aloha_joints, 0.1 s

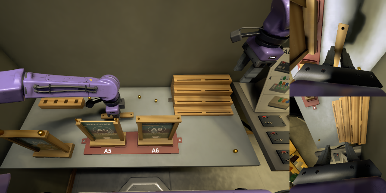R joints 156 58 33 103 85 107 -95, 469 -346 302, 0 0 -100, 100 0 0, 46. L joints 104 37 58 111 -67 -76 4, 446 124 57, 1 0 -100, 100 4 1, 23. Torso joints 730. Head -1 54. Camera 123 -1 656, 58 -1 -81, -2 -100 0
[1.813, 0.639, 1.014, 1.931, -1.163, -1.318, 0.071, 0.24, 2.717, 1.010, 0.579, 1.802, 1.487, 1.864, -1.661, 0.49, 0.730, -0.016, 0.951]

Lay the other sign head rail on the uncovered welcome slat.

[1.976, 0.737, 1.050, 2.068, -1.004, -1.447, 0.097, 0.00, 2.718, 1.009, 0.580, 1.801, 1.488, 1.866, -1.662, 0.49, 0.729, -0.016, 0.951]
